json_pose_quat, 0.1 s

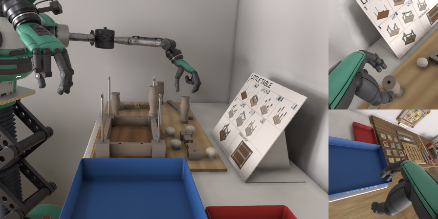R 539 -439 306, -1 0 -100, 94 -34 -1, 60, tips 15 9 124, 23 84 126, 6 84 125, -10 40 66, -22 39 60. L 714 294 164, -1 -26 -97, -100 3 0, 54, tips 15 -12 124, 23 -81 125, 6 -81 125, -10 -40 66, -22 -39 60. Base. Camera 951 -1060 459, -23 93 -27, 97 25 4
{"right": {"position": [0.539, -0.439, 0.306], "rotation": [0.003, -0.819, -0.573, 0.002], "gripper": 0.060, "thumb": [0.015, 0.009, 0.124], "index": [0.023, 0.084, 0.126], "middle": [0.006, 0.084, 0.125], "ring": [-0.010, 0.040, 0.066], "little": [-0.022, 0.039, 0.060]}, "left": {"position": [0.714, 0.294, 0.164], "rotation": [0.093, 0.692, -0.710, 0.091], "gripper": 0.054, "thumb": [0.015, -0.012, 0.124], "index": [0.023, -0.081, 0.125], "middle": [0.006, -0.081, 0.125], "ring": [-0.010, -0.040, 0.066], "little": [-0.022, -0.039, 0.060]}, "base": [0.000, 0.000, 0.000]}

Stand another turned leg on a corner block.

{"right": {"middle": [0.006, 0.085, 0.125]}, "left": {"position": [0.714, 0.293, 0.154], "gripper": 0.055, "thumb": [0.015, -0.011, 0.124], "little": [-0.021, -0.039, 0.060]}}
